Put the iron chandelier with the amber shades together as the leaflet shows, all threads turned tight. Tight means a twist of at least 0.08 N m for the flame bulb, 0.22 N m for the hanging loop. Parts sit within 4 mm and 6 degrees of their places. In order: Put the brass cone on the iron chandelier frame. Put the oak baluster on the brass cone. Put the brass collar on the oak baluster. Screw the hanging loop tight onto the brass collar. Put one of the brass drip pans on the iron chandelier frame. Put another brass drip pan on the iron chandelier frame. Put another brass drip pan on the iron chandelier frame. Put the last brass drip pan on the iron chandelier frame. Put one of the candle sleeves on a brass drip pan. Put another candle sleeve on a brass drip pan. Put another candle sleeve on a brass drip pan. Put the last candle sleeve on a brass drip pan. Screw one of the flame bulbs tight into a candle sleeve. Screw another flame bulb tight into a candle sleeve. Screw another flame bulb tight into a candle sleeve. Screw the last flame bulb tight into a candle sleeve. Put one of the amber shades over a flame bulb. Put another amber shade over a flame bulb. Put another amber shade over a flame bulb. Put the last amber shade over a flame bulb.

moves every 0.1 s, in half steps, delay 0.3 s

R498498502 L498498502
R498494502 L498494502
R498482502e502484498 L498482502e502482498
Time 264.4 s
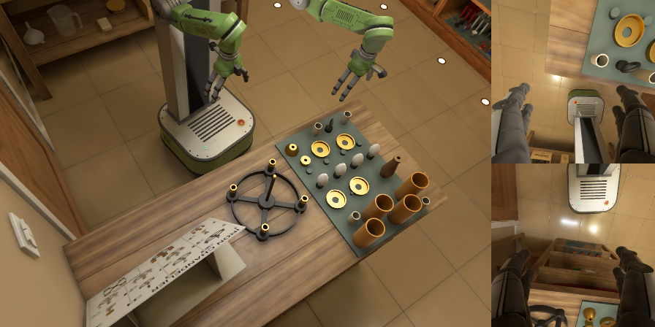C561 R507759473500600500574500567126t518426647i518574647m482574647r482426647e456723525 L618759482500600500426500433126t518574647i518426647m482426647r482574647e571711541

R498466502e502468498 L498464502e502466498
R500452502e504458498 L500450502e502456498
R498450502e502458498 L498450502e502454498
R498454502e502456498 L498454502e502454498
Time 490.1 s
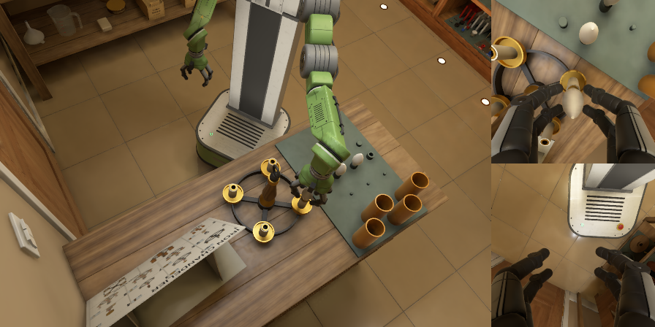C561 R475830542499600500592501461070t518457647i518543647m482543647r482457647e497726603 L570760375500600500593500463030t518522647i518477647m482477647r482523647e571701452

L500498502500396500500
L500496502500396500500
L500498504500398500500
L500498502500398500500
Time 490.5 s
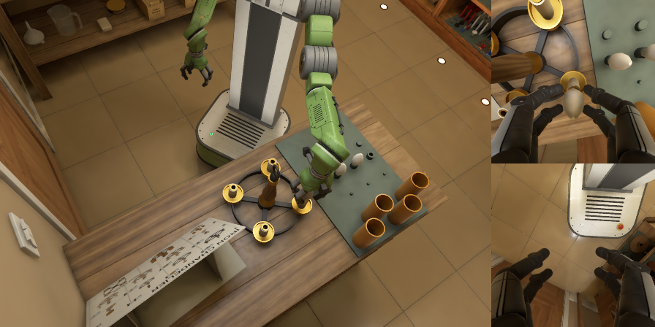C561 R475830542499600500592501461070t518457647i518543647m482543647r482457647e497726603 L570760375500600500592500538030t518522647i518477647m482477647r482523647e570703452

L500498502500396500500
L500498502498396500500
L500498502498396500500t500498500i500503500m500503500r500498500
L498498504500396500500t500495500i500506500m500505500r500495500
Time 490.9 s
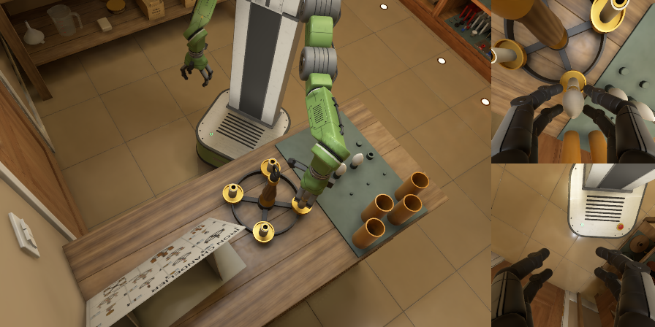C561 R475830542499600500592501461070t518457647i518543647m482543647r482457647e497726603 L570760375500600500540500592030t518522647i518477647m482477647r482523647e571703452

L498496504500402500500m500505500r500495500
L500498504500436500500t500495500i500506500m500505500r500495500
Lt500495500i500506500m500505500r500495500
L500498502498496500500t500495500i500506500m500505500r500495500
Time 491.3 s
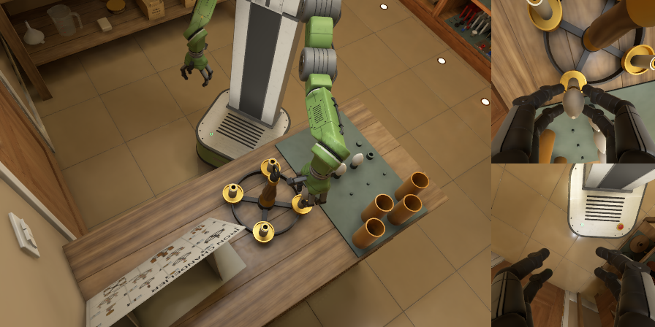C561 R475830542499600500592501461070t518457647i518543647m482543647r482457647e497726603 L570760375500600500464500593023t518519647i518480647m482480647r482520647e570704452

Lt500495500i500506500m500505500r500495500
Lt500501500i500501499m500503500r500499500
Lt500496498i500507497m500506498r500494498
Lt500492496i500512494m500511495r500489495
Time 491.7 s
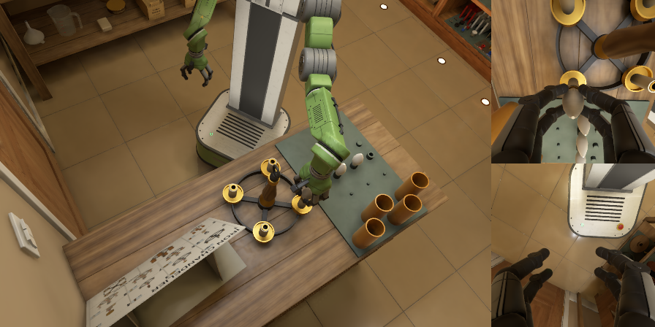C561 R475830542499600500592501461070t518457647i518543647m482543647r482457647e497726603 L570760375500600499447500585013t518515647i518486648m482485647r482515647e571705452

Lt500492497
Li500510496m500509496r500491496
L500496504
hold
hold
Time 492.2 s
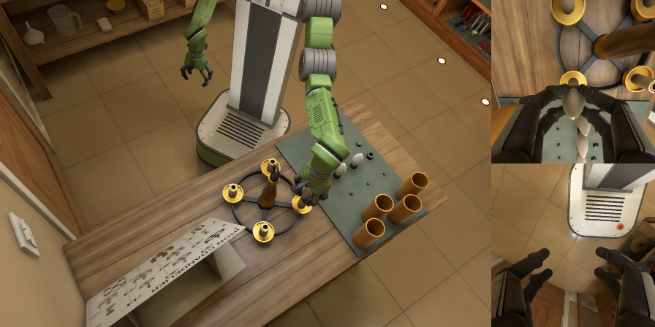C561 R475830542499600500592501461070t518457647i518543647m482543647r482457647e497726603 L570760375500600499447500585009t519513646i518488646m482487646r482513646e570705453

L500496504500542500500
L500496504500586500500
L500496504500602500500
L500496504500604500500t499493497i500512495m500511496r500490496
L500496504500604500500t499492497i500514495m500512495r500488496
L500496504500604500500i500515494m500513494r500488495
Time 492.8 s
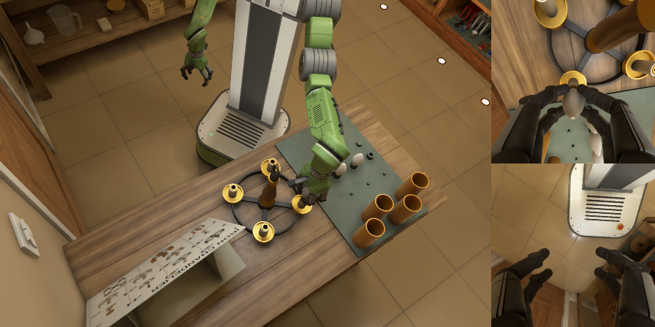C561 R475830542499600500592501461070t518457647i518543647m482543647r482457647e497726603 L570760375500600500475500597009t519513646i518487646m482487646r482513646e571705453

L500496504500604500500
L500496504500602500500
L500496504500602500500m500513495
L500496504500604500500
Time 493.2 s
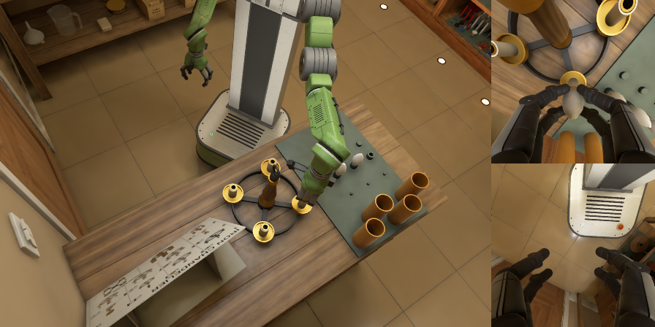C561 R475830542499600500592501461070t518457647i518543647m482543647r482457647e497726603 L570760375499600500550500586009t519512646i518487646m482487646r482513646e571704453

L500496504498604500500
L500496504498602500500
L500496504500604498500
L500496504500604498500
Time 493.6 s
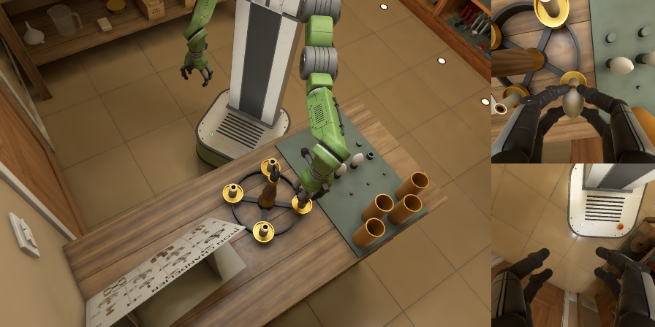C561 R475830542499600500592501461070t518457647i518543647m482543647r482457647e497726603 L570761375499600501593501536008t519512646i518488646m482487646r482513646e571703452

L500496504500602500500
L500496504500602500500
L500496502500604500500
L500496502498604500500
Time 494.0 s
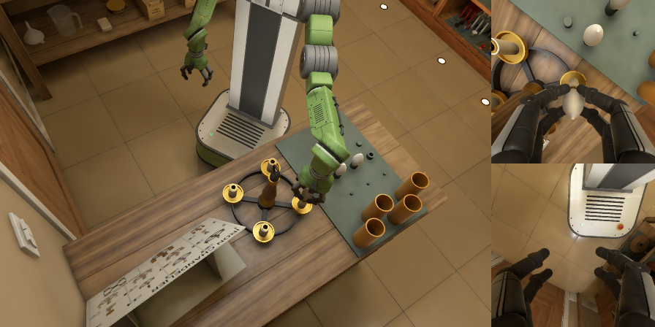C561 R475830542499600500592501461070t518457647i518543647m482543647r482457647e497726603 L570761375500600501588500452008t518512646i518488646m482487646r482513646e571701452

L500496504498604500500
L500496504500604500500
L500496502500604500500
Re500500500 L500496502500602500500t500491496i500513495m500512495r500487495e500482498
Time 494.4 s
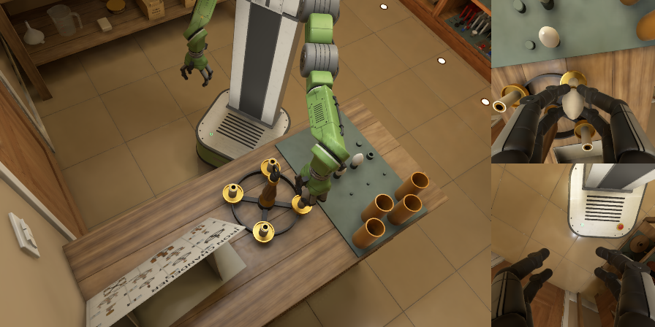C561 R475830542499600500592501461070t518457647i518543647m482543647r482457647e497726603 L570761375500600501530500405008t518512646i518488646m482488646r482513646e571700452

L500496502500604500500
L500496502500604500500
L500496504500602500500
L500496504500604500500
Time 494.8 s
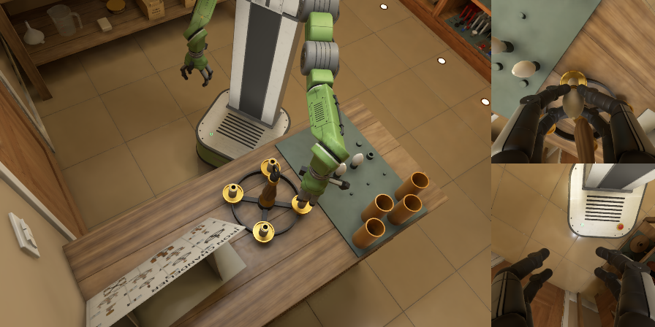C561 R475830542499600500592501461070t518457647i518543647m482543647r482457647e497726603 L570761375500600500455501411008t519512646i518488646m482488646r482513646e570698453

L500496502500604502500
L500496504500604502500
L500496504498602500500
L500496504500596500500t499494497i500510496m500509496r500490496
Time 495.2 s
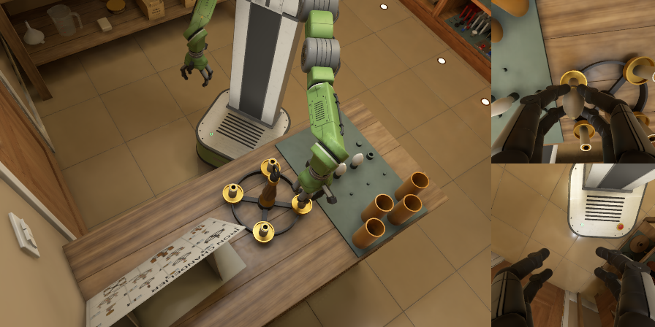C561 R475830541499600500592501461070t518457647i518543647m482543647r482457647e497726603 L570761375501600500405501468008t519512646i518488647m482488646r482513646e570695453

L500496504500562500500t500498499i500504499m500503499r500497499
L500496504500524500500t500501500i500499500m500499500r500501500
Lt500501500m500499500r500501500
L500496504502492500500t500501500i500498500m500498500r500502500
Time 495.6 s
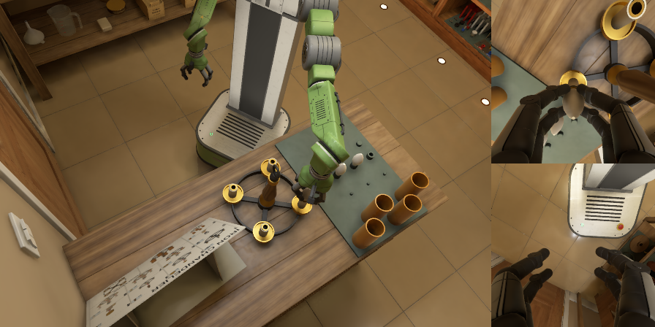C561 R475830542499600500592501461070t518457647i518543647m482543647r482457647e497726603 L570761375500600500409500541008t519512646i518488647m482488646r482513646e570693453

L500496504502454500500t500502500i500498500m500498500r500502500
L500498504500416500500t500506500i500493500m500494500r500506500
L500498504498400500500t499509500i500489499m500491500r500509500
L500498504500398500500t499507500i500491499m500493500r500507500
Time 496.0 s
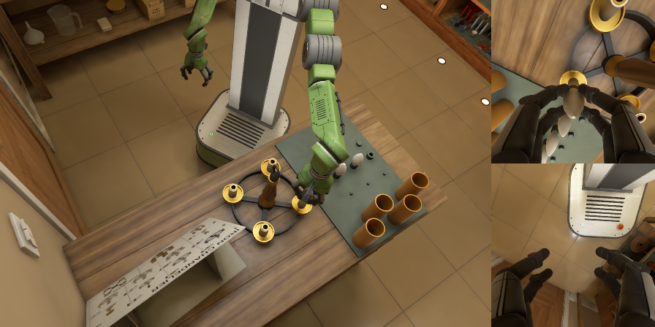C561 R475830542499600500592501461070t518457647i518543647m482543647r482457647e497726603 L570761375500600500413500549012t519514646i518486647m482486646r482515646e571692452

L498498502500396500500t499503500i500496500r500503500
L498498502500396500500
L498498502500398500500
L500498502500398500500
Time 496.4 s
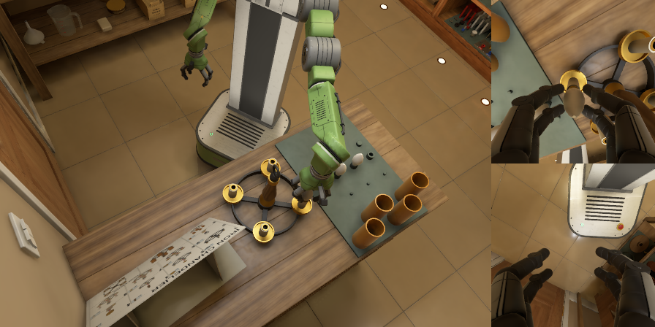C561 R475830542499600500592501461070t518457647i518543647m482543647r482457647e497726603 L571761376500600500400500492027t519522646i518479646m482480646r482522646e571695453

L500498502498396500500
L500498504500396500500
L500498504500398500500
L500496502500398500500
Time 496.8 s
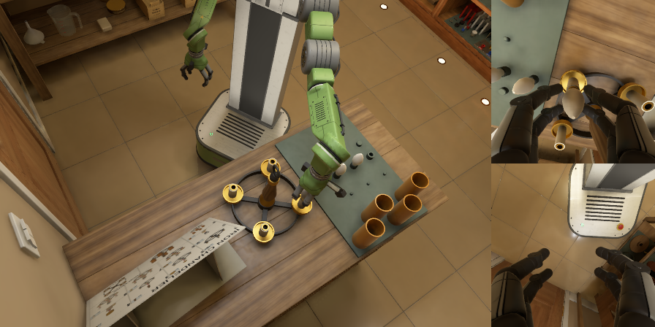C561 R475830542499600500592501461070t518457647i518543647m482543647r482457647e497726603 L570761375500600500441500419031t518523646i518477647m482477646r482523646e571697453

L498498502500396500500
L498498502500396500500
L500498502500396500500
L500498502500396500500
